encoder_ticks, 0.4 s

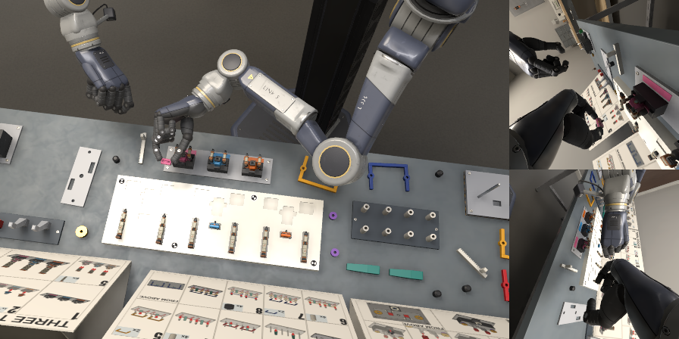R joints 76 69 -86 94 107 -60 -101, 505 -256 117, 58 9 -81, -11 99 3, 19, tips 16 23 107, 17 71 108, 6 44 74, -10 40 66, -21 39 60. L joints 0 57 -99 93 -22 -84 15, 510 -79 115, 86 44 -27, -46 89 -1, 8, tips 15 -30 124, 15 -63 125, 7 -45 63, -10 -43 56, -22 -42 51. Torso joints 596. Base. Camera 705 274 1006, -30 -19 -93, -60 80 2
2914,2837,1068,3120,3270,1370,898,19,16,23,107,17,71,108,6,44,74,-10,40,66,-21,39,60,2052,2696,925,3100,1797,1088,2221,8,15,-30,124,15,-63,125,7,-45,63,-10,-43,56,-22,-42,51,596,0,0,2048

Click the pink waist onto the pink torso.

2914,2838,1068,3120,3270,1370,899,19,16,24,107,17,71,108,6,44,73,-10,41,65,-21,39,60,1945,2649,833,3014,1653,939,2250,0,17,-46,119,18,-48,120,7,-45,63,-10,-43,56,-21,-42,51,595,0,0,2048
